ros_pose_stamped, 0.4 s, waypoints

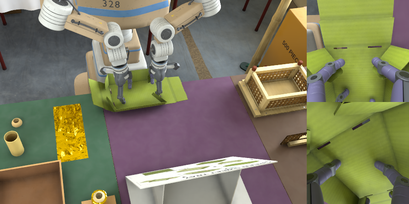R 410 -52 18, 9 18 -98, -87 50 1, 65, tips 0 -41 146, 0 41 147. L 408 69 32, 0 0 -100, 100 1 0, 52, tips 0 35 146, 0 -33 146. Base. Camera 1236 -272 1123, -55 23 -80, 25 96 11
right_pose: {position: {x: 0.4096, y: -0.0515, z: 0.0180}, orientation: {x: -0.499, y: 0.860, z: 0.056, w: 0.087}}
right_gripper: {position: 0.0653}
right_thumb: {thumb_x: 0.0000, thumb_y: -0.0413, thumb_z: 0.1460}
right_index: {index_x: 0.0000, index_y: 0.0405, index_z: 0.1468}
left_pose: {position: {x: 0.4084, y: 0.0688, z: 0.0322}, orientation: {x: -0.702, y: -0.712, z: 0.001, w: 0.001}}
left_gripper: {position: 0.0522}
left_thumb: {thumb_x: 0.0000, thumb_y: 0.0354, thumb_z: 0.1461}
left_index: {index_x: 0.0000, index_y: -0.0334, index_z: 0.1465}
base: {forward: 0.0000, left: 0.0000, turn_left: 0.000}

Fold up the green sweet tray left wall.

right_pose: {position: {x: 0.4092, y: -0.0521, z: 0.0130}, orientation: {x: -0.499, y: 0.861, z: 0.052, w: 0.088}}
right_gripper: {position: 0.0722}
right_thumb: {thumb_x: 0.0000, thumb_y: -0.0437, thumb_z: 0.1461}
right_index: {index_x: 0.0000, index_y: 0.0457, index_z: 0.1482}
left_pose: {position: {x: 0.4087, y: 0.0953, z: 0.0329}, orientation: {x: -0.702, y: -0.712, z: 0.001, w: 0.001}}
left_gripper: {position: 0.0601}
left_thumb: {thumb_x: 0.0000, thumb_y: 0.0391, thumb_z: 0.1462}
left_index: {index_x: 0.0000, index_y: -0.0384, index_z: 0.1463}
base: {forward: 0.0001, left: -0.0001, turn_left: 0.000}
